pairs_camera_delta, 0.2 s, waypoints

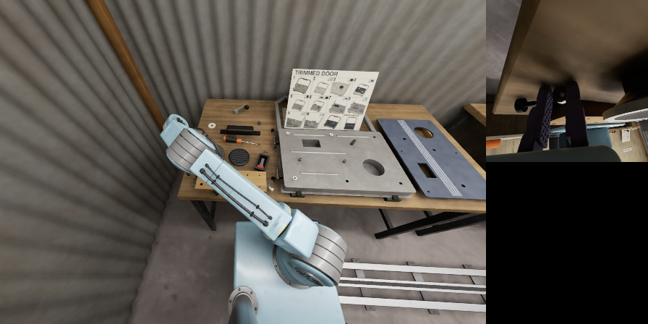R -227 1 792, 29 78 55, 74 -55 39, 16. Base. Head 0 55. Camera 665, 0 -57 -82

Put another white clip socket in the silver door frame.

position x=+1 y=-9 z=-13 rotation rx=+0.5 ry=-0.3 rz=+0.2 grip=-16
